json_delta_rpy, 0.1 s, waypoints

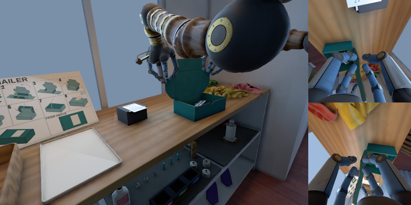R 664 -279 209, 25 37 -89, -73 68 8, 32, tips 0 -26 179, 25 0 179, 0 26 179, -26 0 179. L 667 65 209, 24 -38 -89, 74 67 -9, 31, tips 0 25 179, 25 0 179, 0 -26 179, -25 0 179. Base. Camera 86 498 305, 81 -50 -30, -54 -84 -6

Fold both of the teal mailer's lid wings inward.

{"right": {"position": {"x": -1.2, "y": 7.5, "z": -17.5}, "rotation": {"roll": -0.1, "pitch": -0.3, "yaw": -0.3}, "grip": 0.12, "thumb": {"thumb_x": 0.0, "thumb_y": 5.0, "thumb_z": 0.0}, "index": {"index_x": -5.0, "index_y": 0.0, "index_z": 0.0}, "middle": {"middle_x": 0.0, "middle_y": -5.0, "middle_z": 0.0}, "ring": {"ring_x": 5.0, "ring_y": 0.0, "ring_z": 0.0}}, "left": {"position": {"x": -1.1, "y": -6.4, "z": -17.4}, "rotation": {"roll": 0.0, "pitch": -0.8, "yaw": 0.1}, "grip": 0.11, "thumb": {"thumb_x": 0.0, "thumb_y": -5.0, "thumb_z": 0.0}, "index": {"index_x": -5.0, "index_y": 0.0, "index_z": 0.0}, "middle": {"middle_x": 0.0, "middle_y": 5.0, "middle_z": 0.0}, "ring": {"ring_x": 6.0, "ring_y": 0.0, "ring_z": 0.0}}, "base": {"forward": -0.1, "left": -0.6, "turn_left": 0.0}}
